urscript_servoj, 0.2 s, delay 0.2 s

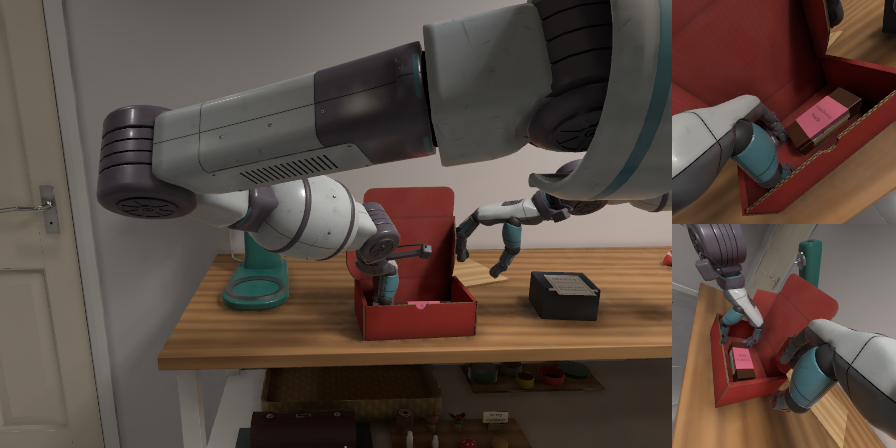R joints 84 35 -101 117 28 -36 55, 564 123 139, 18 25 -95, 54 78 31, 54, tips 21 21 153, 30 94 154, 6 95 155. L joints 60 73 -84 120 30 -46 63, 542 327 23, 0 -1 -100, -99 11 0, 42, tips 20 -26 153, 30 -88 155, 6 -89 154. Torso joints 563. Base. Camera -494 439 506, 97 -1 -26, -1 -100 -1
servoj([1.4706, 0.6192, -1.7545, 2.0398, 0.4897, -0.6212, 0.9529]) # right
rq_move(140) # right
set_thumb([0.021, 0.021, 0.153]) # right
set_index([0.030, 0.094, 0.154]) # right
set_middle([0.006, 0.095, 0.155]) # right
servoj([1.0464, 1.2783, -1.4586, 2.0888, 0.5234, -0.8080, 1.1059]) # left
rq_move(164) # left
set_thumb([0.020, -0.026, 0.153]) # left
set_index([0.030, -0.088, 0.155]) # left
set_middle([0.006, -0.089, 0.154]) # left
set_torso([0.563])
set_base([0.000, 0.000, 0.0000])

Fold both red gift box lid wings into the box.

servoj([1.4884, 0.6292, -1.7536, 2.0416, 0.5156, -0.6118, 0.9327]) # right
rq_move(139) # right
set_thumb([0.022, 0.021, 0.153]) # right
set_index([0.030, 0.096, 0.154]) # right
servoj([1.0331, 1.2714, -1.4633, 2.0778, 0.4939, -0.8014, 1.1200]) # left
rq_move(170) # left
set_thumb([0.021, -0.029, 0.153]) # left
set_index([0.030, -0.087, 0.154]) # left
set_torso([0.561])
